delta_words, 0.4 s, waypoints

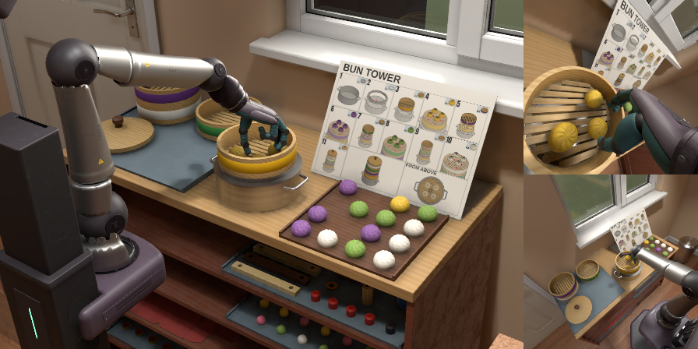R -39 896 1608, 3 100 -9, 96 0 29, 60, tips 15 9 124, 24 84 125, 7 84 125, -10 41 62, -21 39 57. Base. Camera 1045, -2 52 86, 100 5 0

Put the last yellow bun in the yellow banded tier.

R right 83 up 24 near 13 cw 2 close 1t500500500i500500501m500500500r500500502l500500502 B500500500
